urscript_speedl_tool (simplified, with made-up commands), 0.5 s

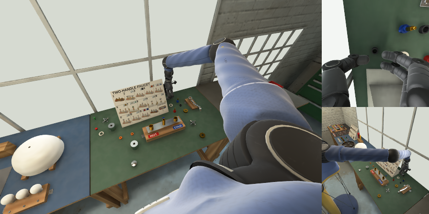R 64 789 920, -1 100 0, 38 0 -93, 28, tips 0 -26 158, 15 25 160, -15 24 160. Base. Camera 831, 0 71 70, 100 0 0

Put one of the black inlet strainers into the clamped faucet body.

speedl(in_tool([0.014, -0.005, 0.048, 0.00, 0.00, 0.00]), a=5)
rq_move(208)
set_thumb([0.000, 0.000, 0.000])
set_index([0.000, 0.000, 0.000])
set_middle([0.000, 0.000, 0.000])
set_base([0.000, 0.000, 0.000])
